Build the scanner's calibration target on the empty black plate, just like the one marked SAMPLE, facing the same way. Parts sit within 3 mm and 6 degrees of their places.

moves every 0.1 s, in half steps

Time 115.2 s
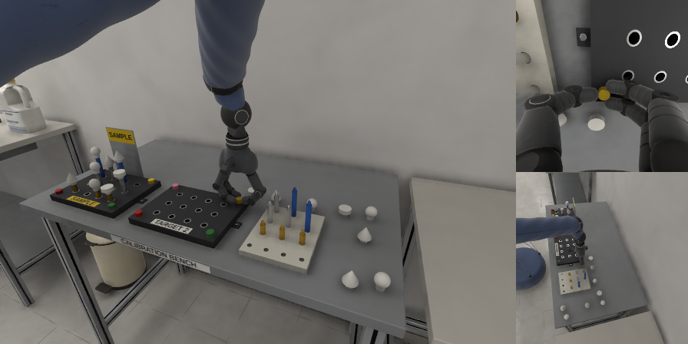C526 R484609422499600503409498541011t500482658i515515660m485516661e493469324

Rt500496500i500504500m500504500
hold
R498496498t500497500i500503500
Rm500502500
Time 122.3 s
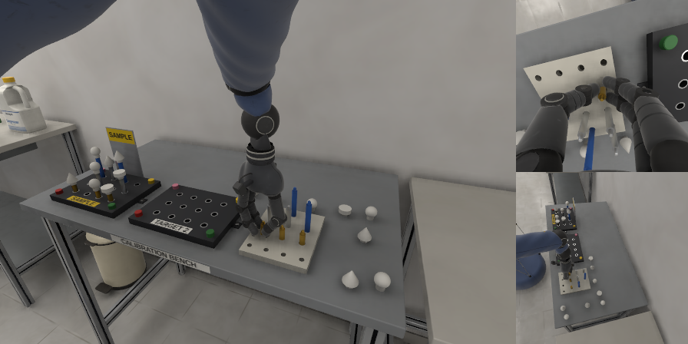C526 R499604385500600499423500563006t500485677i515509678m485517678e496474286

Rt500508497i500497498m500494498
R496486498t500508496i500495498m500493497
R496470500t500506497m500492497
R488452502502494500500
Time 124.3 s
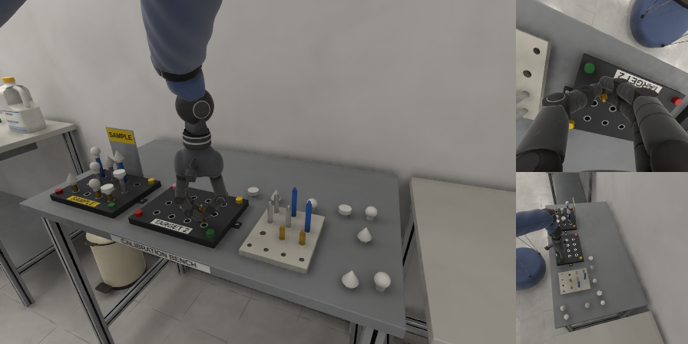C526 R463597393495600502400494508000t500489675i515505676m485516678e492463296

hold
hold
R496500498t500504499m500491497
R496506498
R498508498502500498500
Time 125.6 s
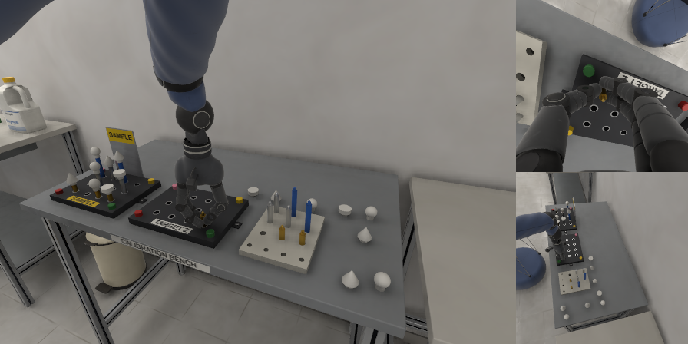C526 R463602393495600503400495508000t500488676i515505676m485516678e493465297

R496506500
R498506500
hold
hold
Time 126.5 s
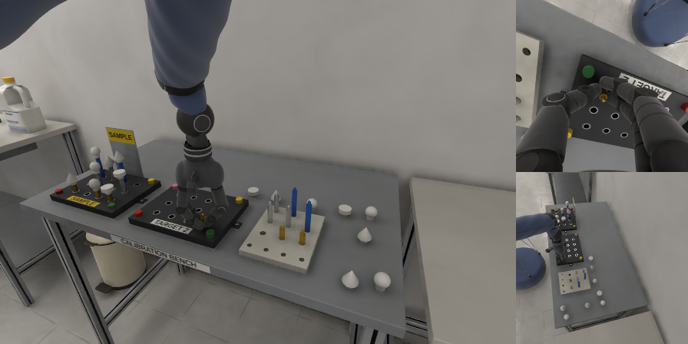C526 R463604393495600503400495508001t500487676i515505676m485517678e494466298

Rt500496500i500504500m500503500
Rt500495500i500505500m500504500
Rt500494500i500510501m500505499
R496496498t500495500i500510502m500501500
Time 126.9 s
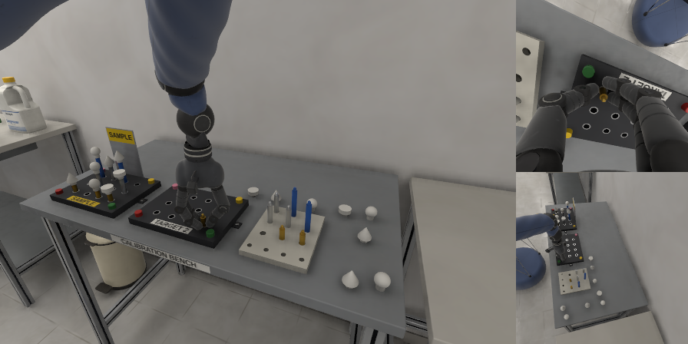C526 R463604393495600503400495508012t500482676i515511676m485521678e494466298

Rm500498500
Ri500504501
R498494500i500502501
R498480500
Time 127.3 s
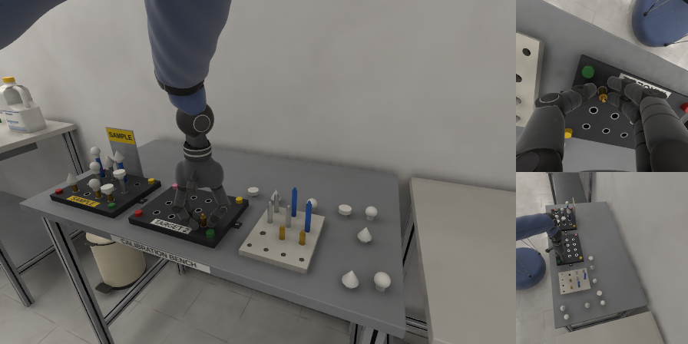C526 R463603393495600503400495508017t500479676i515518677m485520678e494466298

R500462498500502500500
R508440496498506500500
R522426492498514500500
R554436485498524498500
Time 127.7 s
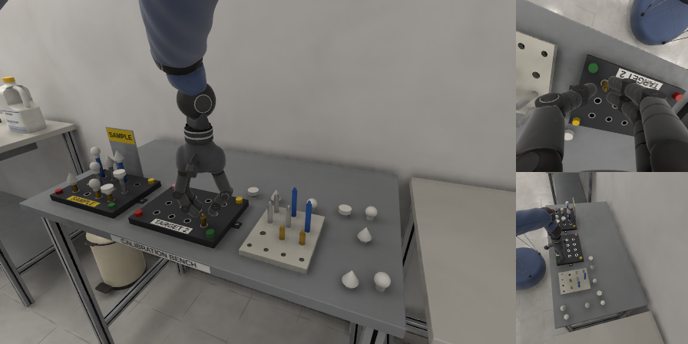C526 R466592392495600503401495513018t500479676i515519678m485519678e491462292

R584460479496530498500
R598480476496534498500e507524460
R602492474496534496500e511530466
R602500474496534496500
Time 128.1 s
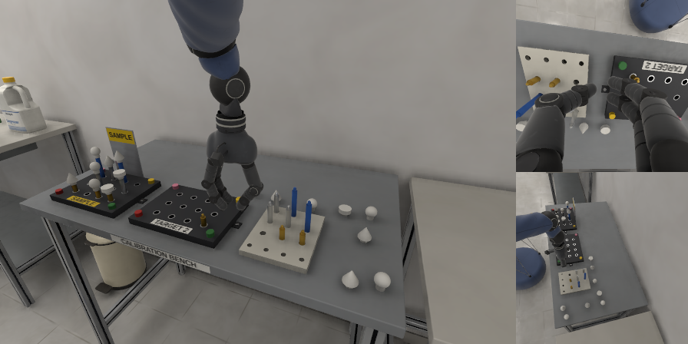C526 R486586387497600502407496536018t500479676i515519678m485519678e492466281

R600504474496534496500
R594512476496532494500
R582520477496530494500
R554526483498522496500
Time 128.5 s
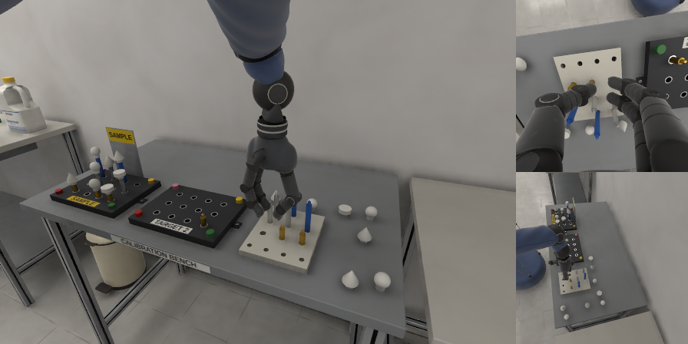C526 R505588382498600501417498556018t500479676i515519678m485519678e494471278

R530524491498514496500
R512518494498508496500
R502510498
hold
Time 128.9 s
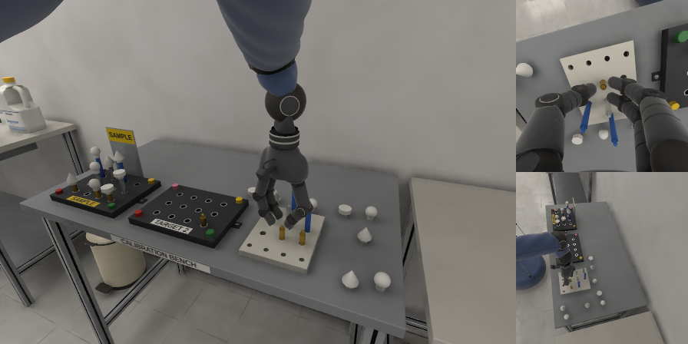C526 R511594381500600500423500563018t500479676i515519678m485519678e495473279

hold
hold
R496516500
R494532500
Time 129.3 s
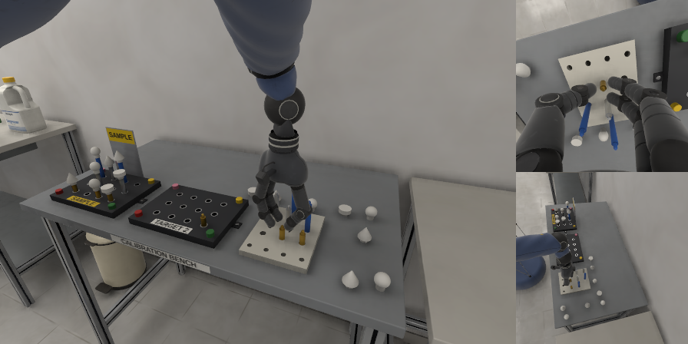C526 R511597381500600500423500563018t500479676i515519678m485519678e495473279

R496538498
R498532498t500503500i500496500m500496500
R496520498t500504500i500495500m500495500
R496508498t500504500i500495500m500495500
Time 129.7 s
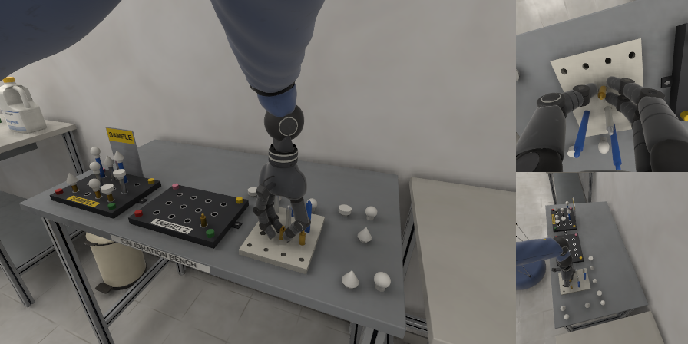C526 R511603380500600499423500563011t500482676i515516678m485516678e497476281

R498502500t500504500i500495500m500495500
R498498500t500504500i500495500m500498500
Rt500499500i500495500m500500499
Ri500495500m500500499
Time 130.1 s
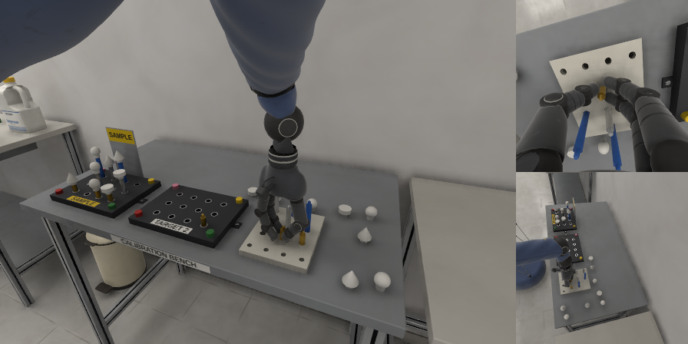C526 R511604381500600500423500563007t500483677i515510678m485515678e497477281

Rt500502499i500499499m500496499
Rt500506498i500498498m500494498
Rt500509497i500497498m500492498
hold
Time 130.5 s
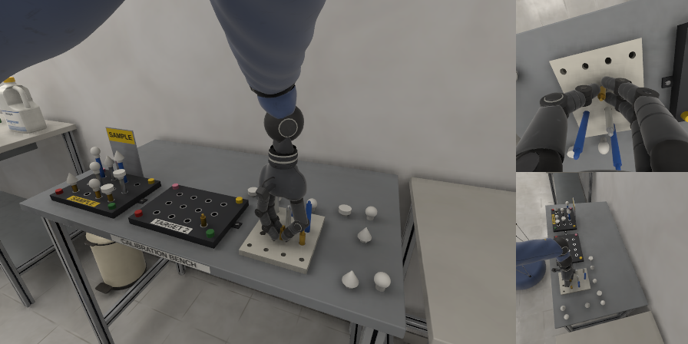C526 R511604381500600500423500563002t500486676i515507676m485514678e497477281

R498494500m500492497
R498478498
R492460500m500491497
R472444506
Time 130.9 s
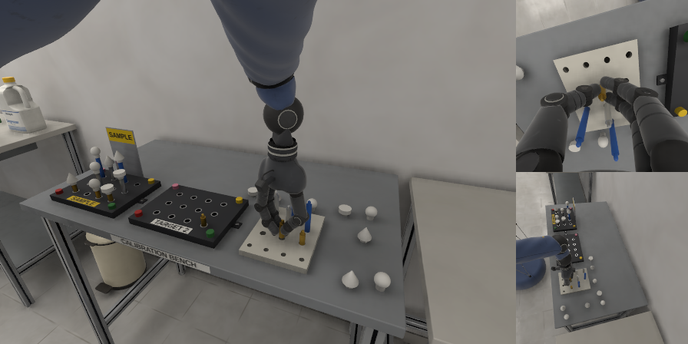C526 R510598381500600500423500563001t500487675i515506676m485515679e496475280

R446434513502500502500
R422444521
R404460526
R396472528500500502500
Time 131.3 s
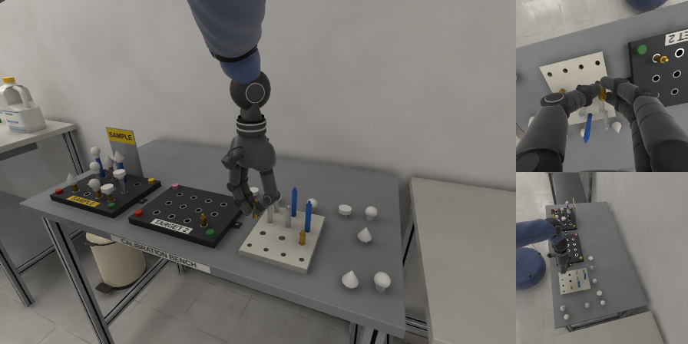C526 R495588385500600501423499563001t500487675i515506676m485514679e493468281

R392478528502500504500e498488524
R392484528504500504500
R392490528
R392496528502500504500t500504499m500490496
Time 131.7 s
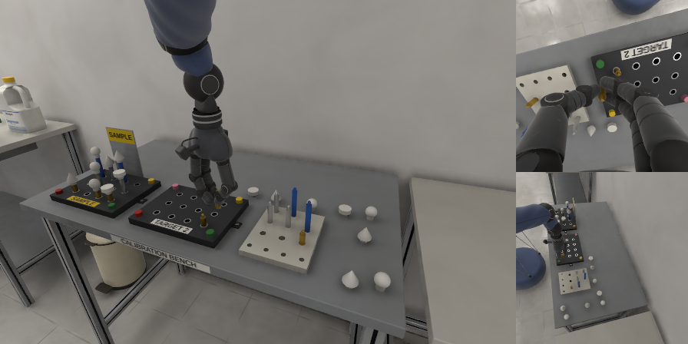C526 R469585392499600503423498563001t500487675i515506676m485514679e491462289

R394506528
R406524526504500504500
R424540521504500504500
R452544511
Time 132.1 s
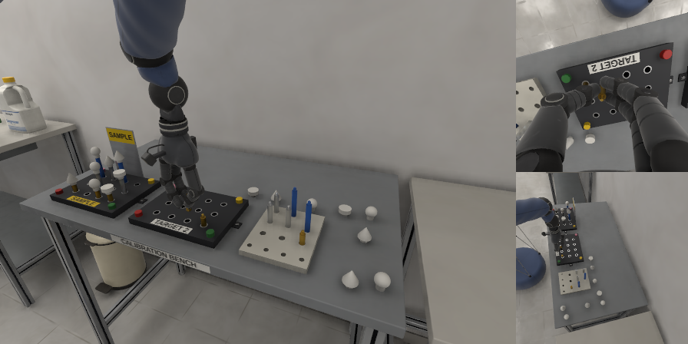C526 R451592398498600503423496563001t500486676i515506676m485514679e489458303

R478536504
R492524500e518530498
R496512498502500502500e514526492
R498504500
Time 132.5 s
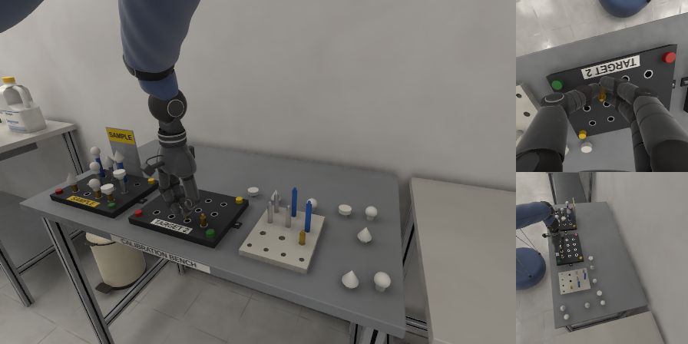C526 R450597398497600504423495563001t500486676i515506676m485514679e491461306

hold
hold
hold
hold
R494502500498500494500
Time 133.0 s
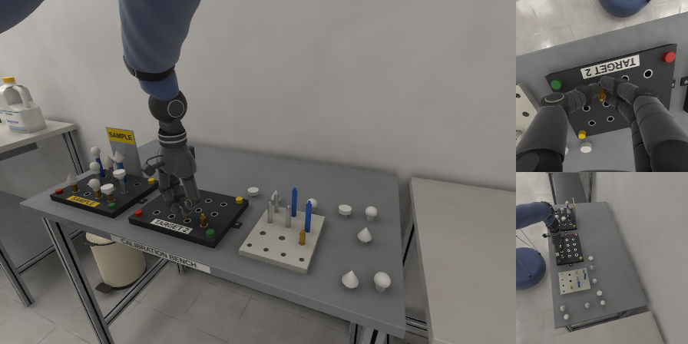C526 R450597398497600504423495563001t500486676i515506676m485514679e491461306

R492506502494500488500
R490506504494500486500
R494506502
R498506498
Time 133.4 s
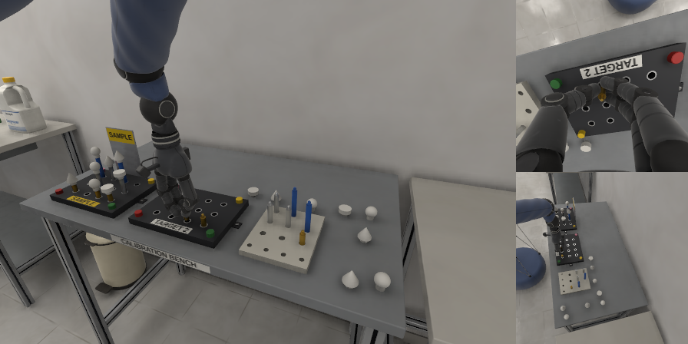C526 R449599399505600501423503563001t500486676i515506676m485514679e488457315

R500506496
R498506498
R496506500
R496504500
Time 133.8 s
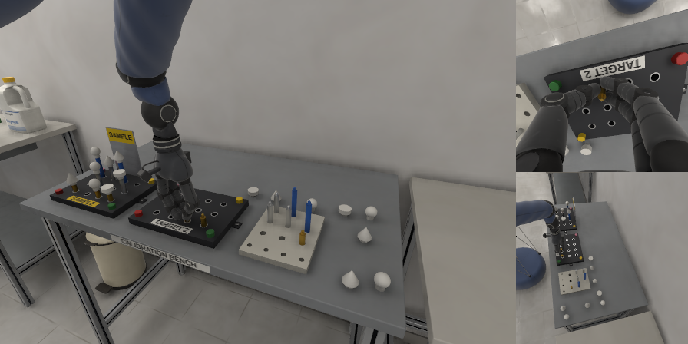C526 R449601399504600501423503563001t500486676i515506676m485514679e489458316

R498504500
R498506500
R496506500
R496504500
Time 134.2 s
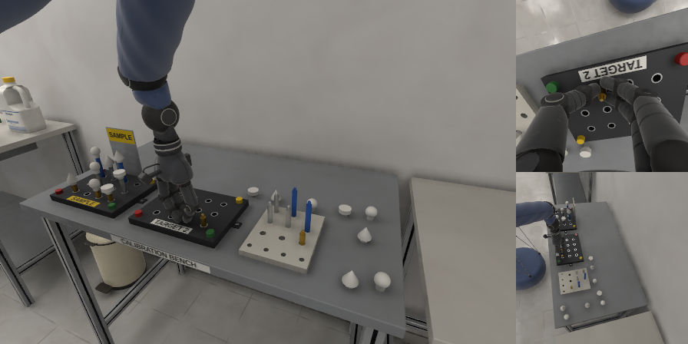C526 R449603399505600501423503563001t500486676i515506676m485514679e489458317

hold
R498498498
Ri500499500m500489496
hold
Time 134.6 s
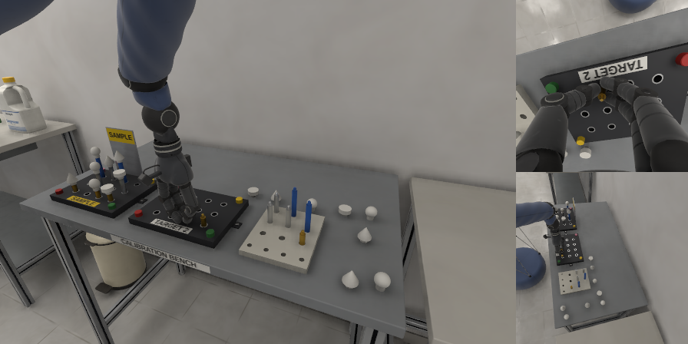C526 R449604399504600501423503563001t500486676i515505676m485514678e489459317

Rt500503499m500494497
Rt500501500i500501500m500499500
Rt500499500i500502500m500501500
Rt500497500i500504500m500502500
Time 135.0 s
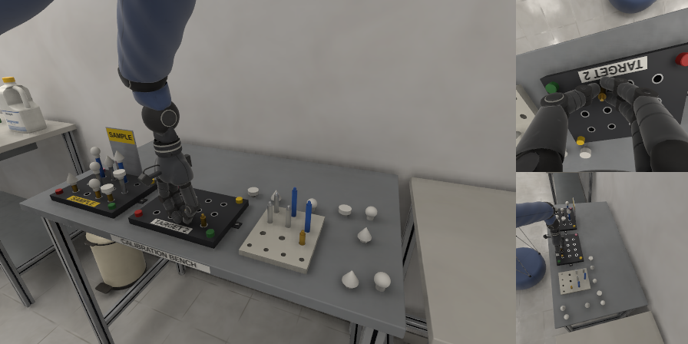C526 R449603399504600501423503563003t500485676i515506676m485516679e489459317

Rt500496499i500505500m500504499
Rt500494500i500509501m500505500
Rt500496500i500509501
Ri500508502m500502500
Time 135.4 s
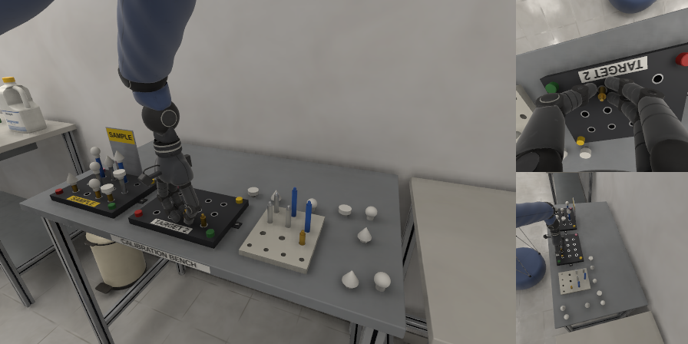C526 R449604399504600501423503563016t500480676i515515677m485520679e489459317

R496490500i500505501
R496476500
R502458500t500493501i500508501m500506500
R518440500t500490501i500511501m500509500
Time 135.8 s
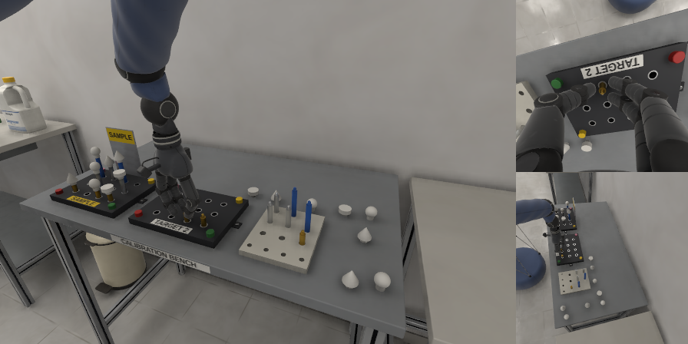C526 R450597399504600502423502563024t500476677i515522678m485523678e488456315

R540434503498502500500i500509500
R568446507t500495500
R588464510498502500500
R598476512i500501500e513520466
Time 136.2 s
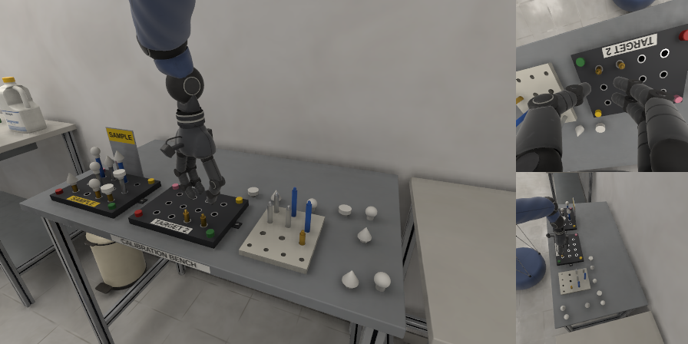C526 R466587400503600501423502564037t500469677i515529678m485529678e488455305

R600480512500502500500e512520474
R598484510500504500500e508514484
R600486510e506512494
R600490510
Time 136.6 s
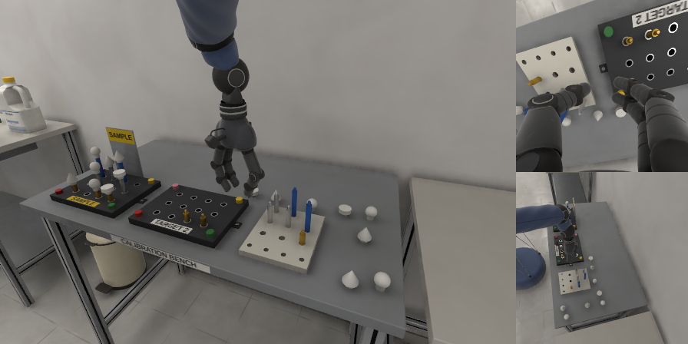C526 R489584403502600501425501566038t500469677i515529678m485529678e489458300

R600490510500502498500
R600488510
R602488510500502498500
R600488510500504498500
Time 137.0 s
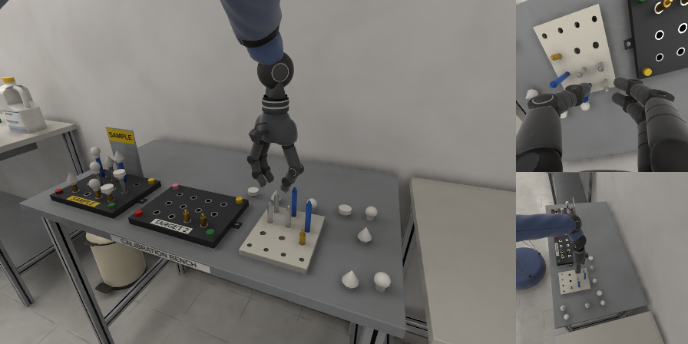C526 R512582405501600501426500567038t500469677i515529678m485529678e490459302

R600488510
R600490510500502498500
R600492510
R600496510500502498500
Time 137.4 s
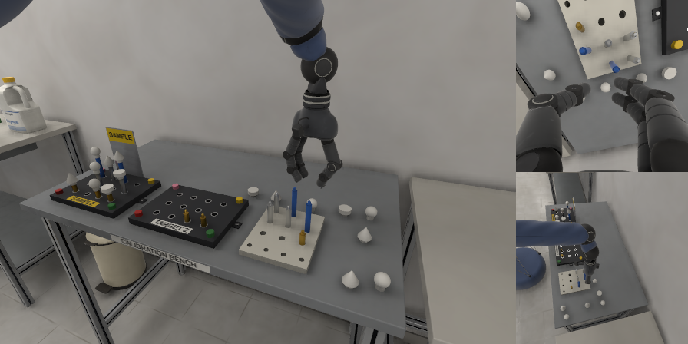C526 R534581407500600501427500568038t500469677i515529678m485529678e490459309

R600506508
R596522508500502498500
R584538507500504498500
R562552505
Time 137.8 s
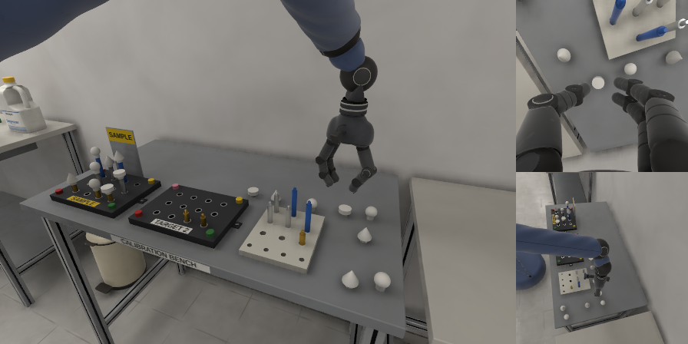C526 R554587409500600500428500570038t500469677i515529678m485529678e491464321

R538556503500502498500
R516544500
R504528500
R496516500
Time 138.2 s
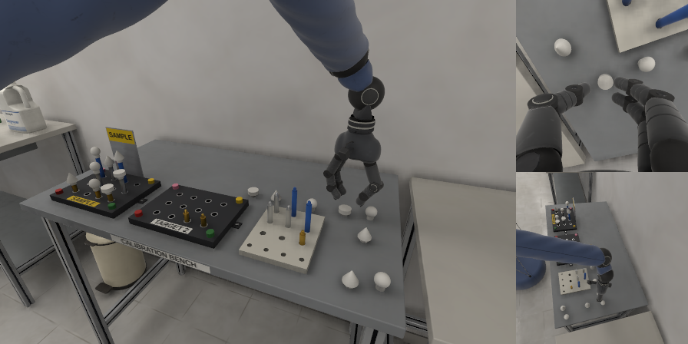C526 R559596409500600500429500570038t500469677i515529678m485529678e494470325

R496506500
hold
hold
hold
R494514502
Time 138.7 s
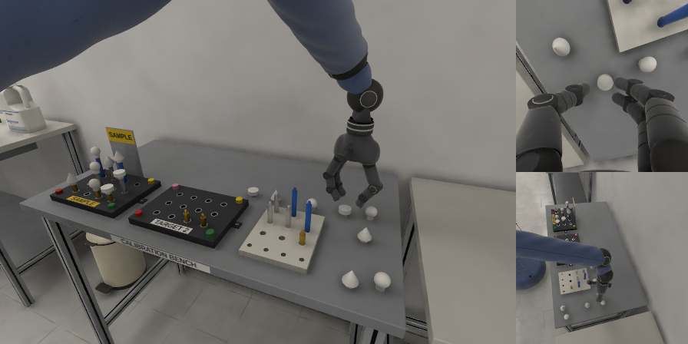C526 R559598410500600500429500570038t500469677i515529678m485529678e494471325

R492532504
R494540502
R498534500t500505500i500496500m500495500
R498522498i500495500m500494500
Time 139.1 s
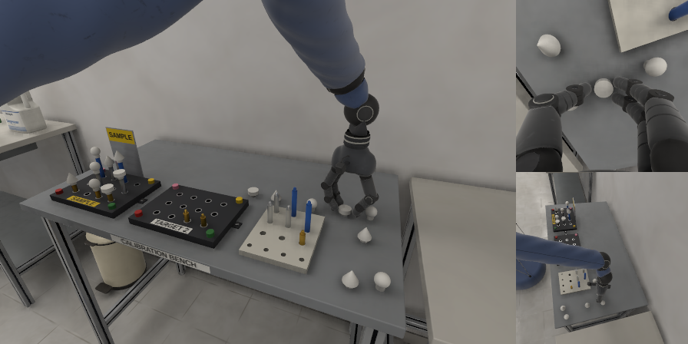C526 R558606410500600500429500570033t500471677i515527678m485527678e495475327

R496510498t500505500i500495500m500494500
Rt500505500i500495500m500494500
R498496500t500505500i500495500m500494500
Rt500501500i500495500m500499500
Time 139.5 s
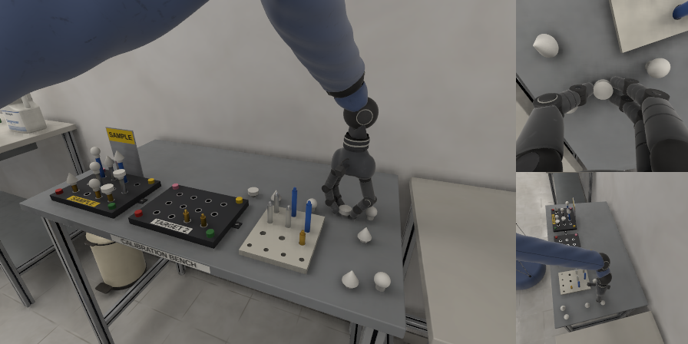C526 R558607410500600500429500570025t500475677i515523679m485522679e496476327

Rt500503498i500498499m500497498
Rt500506497i500497498m500495497
Rt500510497i500495498m500493498
R496496498
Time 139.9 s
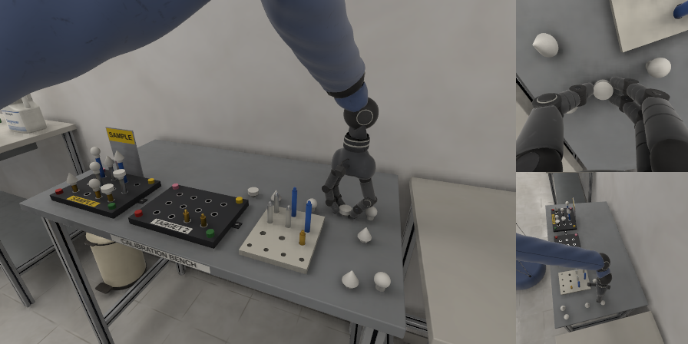C526 R558607410500600500429500570024t500476676i515522678m485522678e496476327

Rm500493498
Ri500494498
hold
R498486500
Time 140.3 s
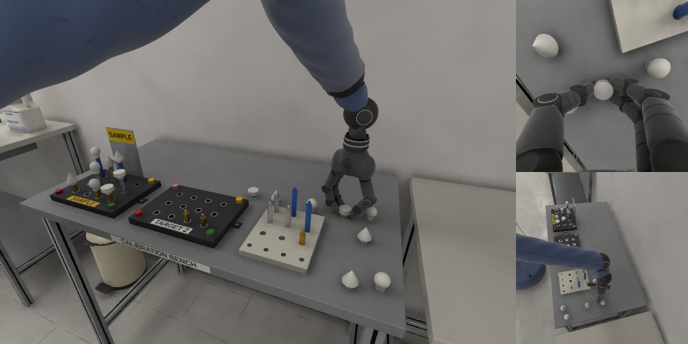C526 R558607410500600500429500570024t500476677i515522678m485522678e496476327

R498470500
R492446498500504500500
R484424496500506500500e492478492
R470410493500508500500e490470482
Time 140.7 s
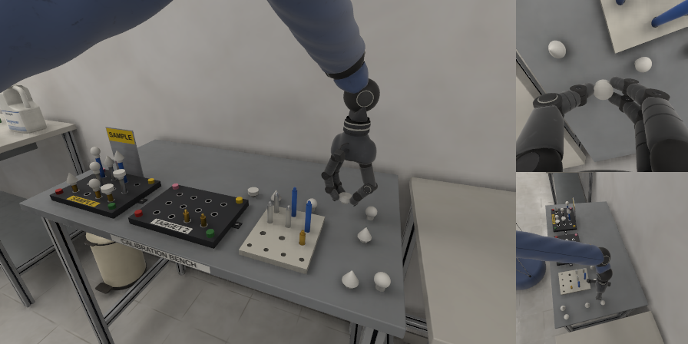C526 R556595410500600500431500572024t500476677i515522678m485522678e494471324

R452410491498508502500
R432418489498508502500
R414434489498510500500
R402454484500510500500
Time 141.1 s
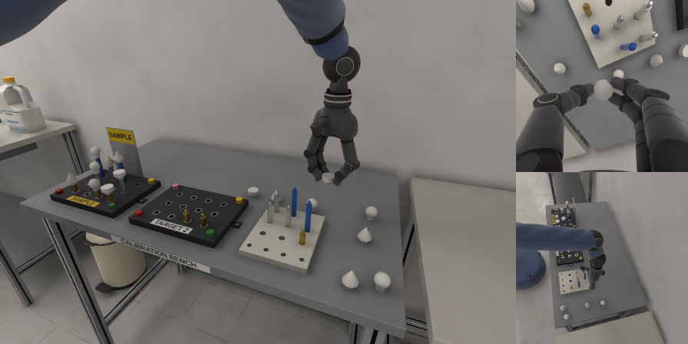C526 R541579408501600500436500577024t500476677i515522678m485522678e491462313

R396472482500508502500
R392484482498508504500
R390492484498510502500
R390496482498510502500
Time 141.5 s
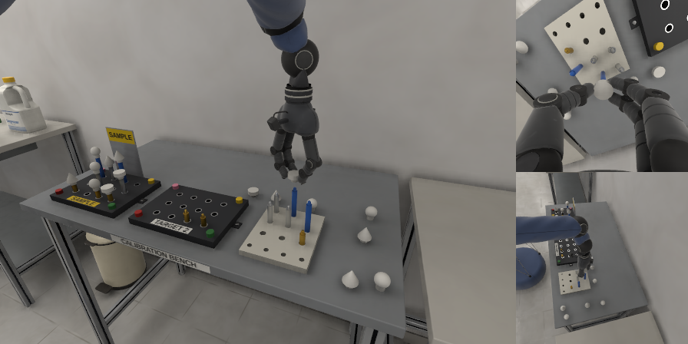C526 R518577404501600500442500581024t500476677i515522678m485522678e490459302

R388498480500508504500
R390496482500508504500
R390496480498510502500
R390498482498510502500e504510484
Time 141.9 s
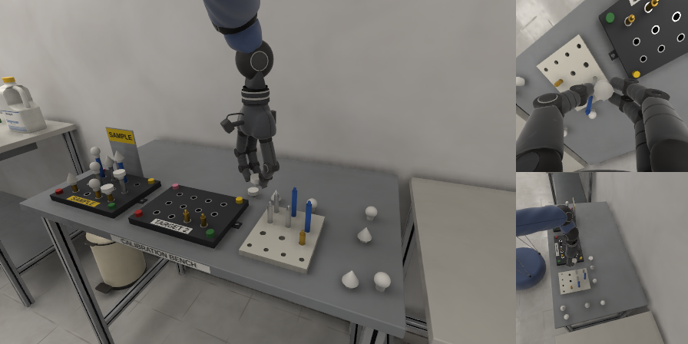C526 R495577400501600500447500585024t500476677i515522678m485522678e490459295

R390502482500508502500
R392510482500508504500
R392516482500510504500
R402530482498510502500
